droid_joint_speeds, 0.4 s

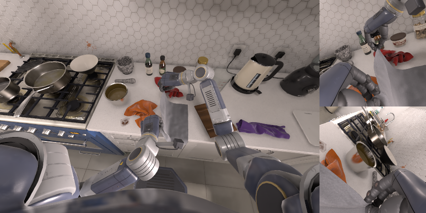R joints 9 38 -31 79 59 -75 -65, 542 26 585, 27 24 -93, 4 96 26, 0, tips 16 45 122, 24 54 125, 6 52 124, -10 43 56, -22 42 51. L joints -51 -14 -14 131 -50 -86 73, 323 29 584, 33 -22 -92, -92 -28 -26, 0, tips 16 -46 122, 24 -54 125, 6 -51 123, -10 -43 56, -22 -42 50. Torso joints 724. Base. Head 6 57. Camera 102 7 1095, 54 5 -84, 10 -100 0

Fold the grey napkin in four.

[0.06, -0.03, 0.01, -0.01, 0.02, -0.02, -0.08, 1.00, 0.000, 0.000, 0.000, 0.000, 0.000, 0.000, 0.000, 0.000, 0.000, 0.000, 0.000, 0.000, 0.000, 0.000, 0.000, -0.02, 0.08, -0.05, -0.10, -0.02, -0.04, 0.05, 1.00, 0.000, 0.000, 0.000, 0.000, 0.000, 0.000, 0.000, 0.000, 0.000, 0.000, 0.000, 0.000, 0.000, 0.000, 0.000, 0.000, 0.000, 0.000, 0.000, 0.00, 0.00]
